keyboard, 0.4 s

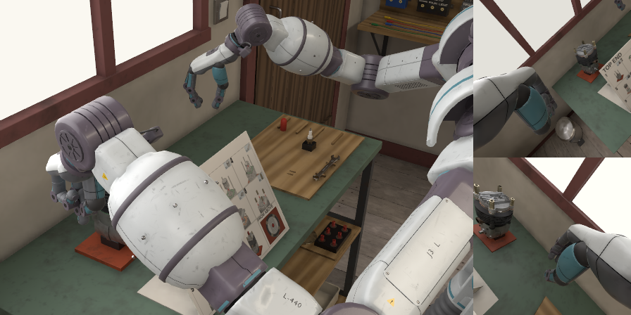R -60 739 1535, -1 100 0, -98 -1 19, 28, tips 22 33 153, 30 81 155, 6 82 155. L -245 637 853, 0 100 0, 67 0 -75, 0, tips 29 -55 100, 26 -61 154, 8 -55 93. Base. Camera 1038, 2 51 86, 100 -3 0

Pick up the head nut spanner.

R> d67 f53 w37 e6 j1 x1 thumb 0 0 1 index 0 4 1 middle 0 1 1
